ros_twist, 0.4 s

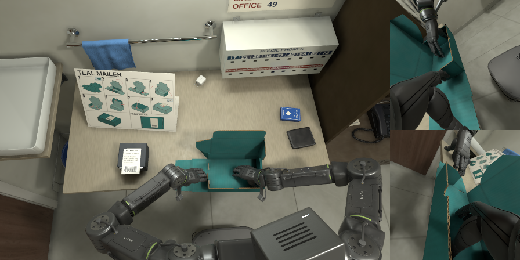R 377 -47 816, -1 -3 -100, 59 81 -3, 81, tips 13 -11 103, 18 89 104, 4 90 105, -11 90 102, -23 87 86. L 370 192 840, -6 20 -98, -27 94 21, 81, tips 13 31 89, 17 -110 90, 4 -110 91, -10 -111 88, -26 -105 70. Base. Camera 110 182 2052, 39 -2 -92, -7 -100 -1

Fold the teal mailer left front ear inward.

right_twist: {linear: {x: 0.000, y: 0.000, z: 0.000}, angular: {x: 0.00, y: 0.00, z: 0.00}}
right_gripper: {position: 0.081}
right_thumb: {thumb_x: 0.000, thumb_y: 0.000, thumb_z: 0.000}
right_index: {index_x: 0.000, index_y: 0.000, index_z: 0.000}
right_middle: {middle_x: 0.000, middle_y: 0.000, middle_z: 0.000}
right_ring: {ring_x: 0.000, ring_y: 0.000, ring_z: 0.000}
right_little: {little_x: 0.000, little_y: 0.000, little_z: 0.000}
left_twist: {linear: {x: 0.011, y: -0.081, z: -0.001}, angular: {x: 0.01, y: 0.01, z: -0.67}}
left_gripper: {position: 0.081}
left_thumb: {thumb_x: 0.000, thumb_y: 0.000, thumb_z: 0.000}
left_index: {index_x: 0.000, index_y: 0.000, index_z: 0.000}
left_middle: {middle_x: -0.002, middle_y: -0.002, middle_z: -0.002}
left_ring: {ring_x: 0.000, ring_y: 0.000, ring_z: 0.000}
left_little: {little_x: 0.000, little_y: 0.000, little_z: 0.000}
cmd_vel: {linear: {x: 0.000, y: 0.000}, angular: {z: 0.000}}
